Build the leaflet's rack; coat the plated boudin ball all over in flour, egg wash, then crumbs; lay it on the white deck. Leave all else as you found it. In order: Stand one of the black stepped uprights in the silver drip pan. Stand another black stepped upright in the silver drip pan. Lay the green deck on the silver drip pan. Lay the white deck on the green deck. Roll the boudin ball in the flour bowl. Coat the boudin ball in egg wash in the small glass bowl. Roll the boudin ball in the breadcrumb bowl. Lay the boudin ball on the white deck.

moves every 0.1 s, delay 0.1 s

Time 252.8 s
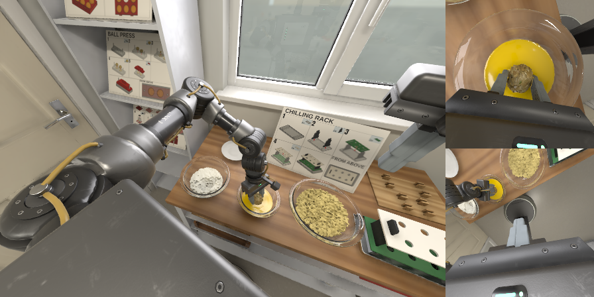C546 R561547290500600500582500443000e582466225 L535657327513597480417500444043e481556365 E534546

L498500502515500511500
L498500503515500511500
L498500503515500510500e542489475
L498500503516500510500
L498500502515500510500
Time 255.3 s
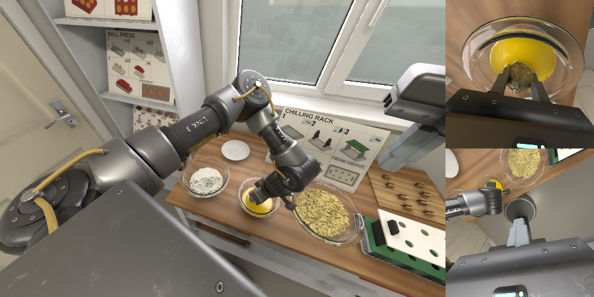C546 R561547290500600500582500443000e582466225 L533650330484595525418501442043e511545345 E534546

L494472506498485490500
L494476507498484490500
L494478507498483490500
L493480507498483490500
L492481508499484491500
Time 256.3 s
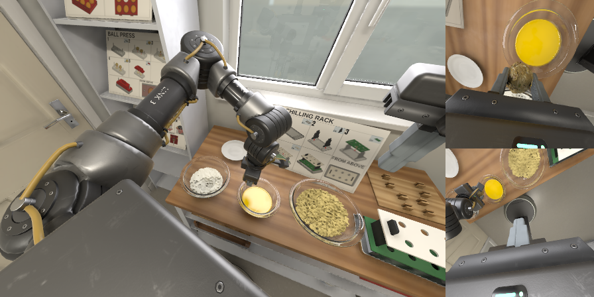C546 R561547290500600500582500443000e582466225 L525627338503599516465516408043e483529361 E534546

L483488514499482495500e470491507
L483489514499483496500e470493507
L485490513499484496500e474495505
L488493510499488497500e478496504
L492495507499491498500e484497503
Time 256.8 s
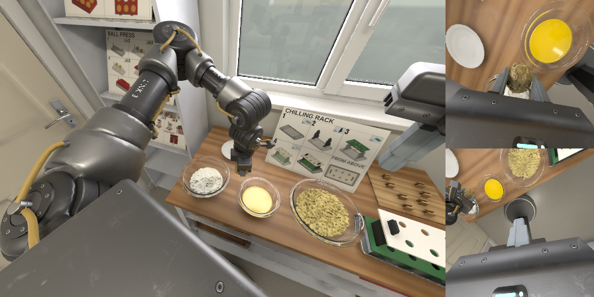C546 R561547290500600500582500443000e582466225 L517621345507598516496516401043e468525364 E534546

L496497503e493498501
hold
hold
L500500500
hold
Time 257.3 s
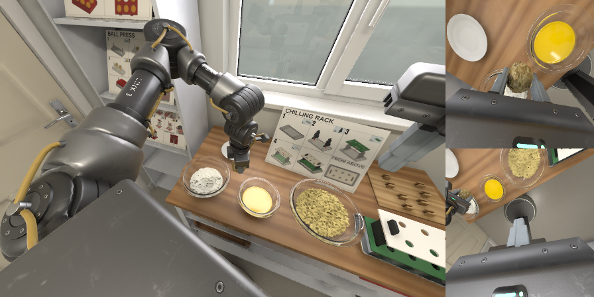C546 R561547290500600500582500443000e582466225 L515620346508598515504515401043e464525365 E534546

B500500498
B500500490
B500500479
B500500469
R502500498 B500500460
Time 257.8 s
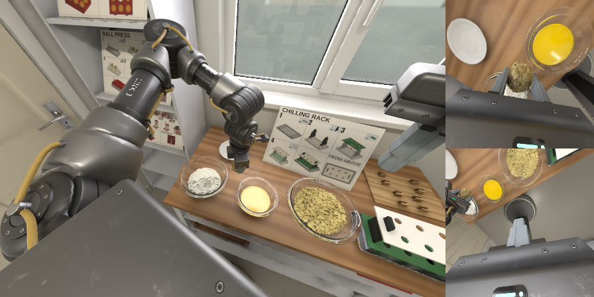C546 R561547290500600500582500443000e582466223 L515620346508598515504515401043e466525365 E534546

L501499499 B500500450
L501499499 B500500442
B500500435
R501500499 B500500431
L501500499 B500500426
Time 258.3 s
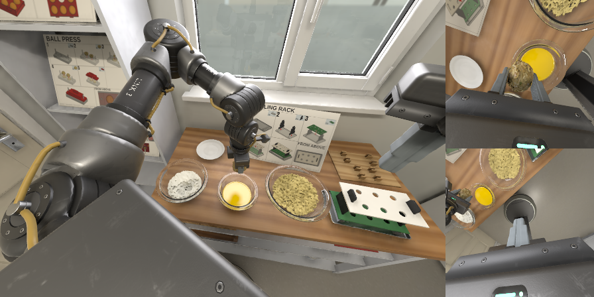C546 R561547290500600500582500443000e582466224 L515620346508599515504515401043e464525365 E534546

B500500423
B500500421
L500499500 B500500420
B500500422
B500500425
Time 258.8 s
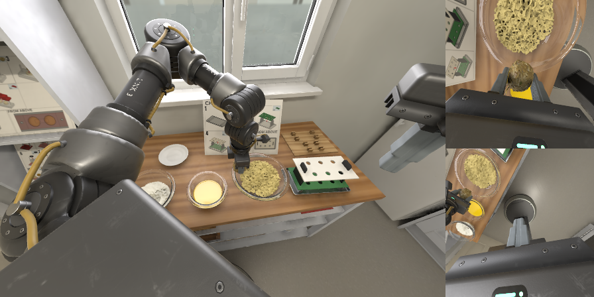C546 R561547290500600500582500443000e582466224 L515620346508599515504515401043e465525365 E534546

B500500430
B500500434
B500500442
B500500450
L499500500500500499500 B500500459
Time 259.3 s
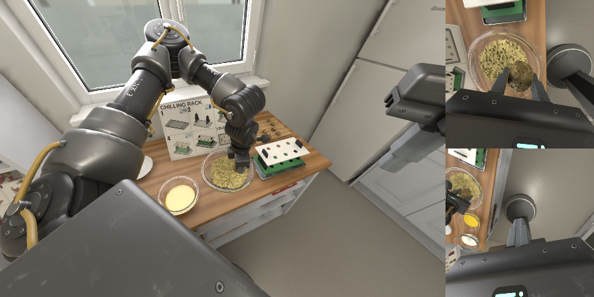C546 R561547290500600500582500443000e582466223 L515620346508599515504515401043e467525365 E534546

B500500469
L498500500 B500500479
R498500501 B500500489
L498499500
hold
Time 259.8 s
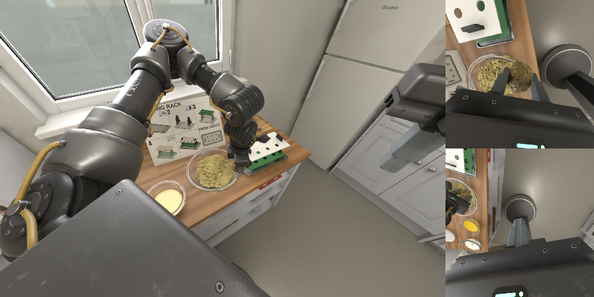C546 R561547290500600500582500443000e582466224 L515620346508598515504515401043e464525365 E534546

hold
L500500500
hold
hold
hold
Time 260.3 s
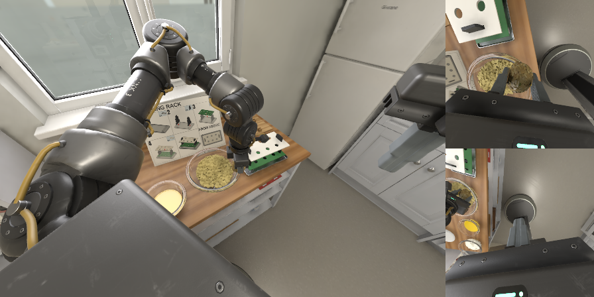C546 R561547290500600500582500443000e582466225 L515620346509598515504515401043e464525365 E534546

L495502504500496499500
L491505508499492498500
L485508512499487497500
L482509515499484496500
L480510516498482496500
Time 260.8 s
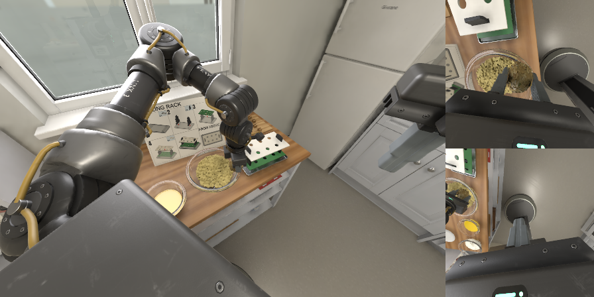C546 R561547290500600500582500443000e582466225 L512622349509598515514514402043e459527367 E534546

L480510517498481496500
L481510518498481496500
L482510518499481496500
L484510517499481496500
L485508515500481497500
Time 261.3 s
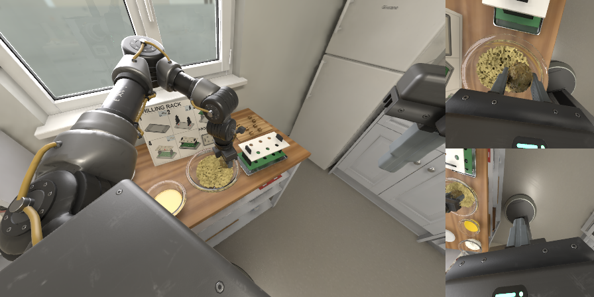C546 R561547290500600500582500443000e582466224 L501628359511598516548508413043e442535369 E534546

L486506511500482496500e484504499
L486505506501482496500
L485504501502482495500
L483504498502482494500
L483504496502483494500
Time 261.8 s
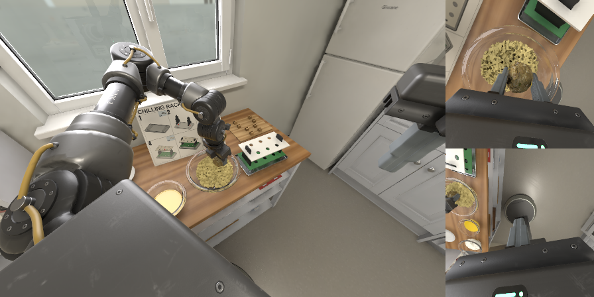C546 R561547290500600500582500443000e582466225 L494631363513597521574504433043e434537369 E534546

L484504496502485495500
L488502497502488496500
L492501497502491497500
L496501498
L499500499500499500500
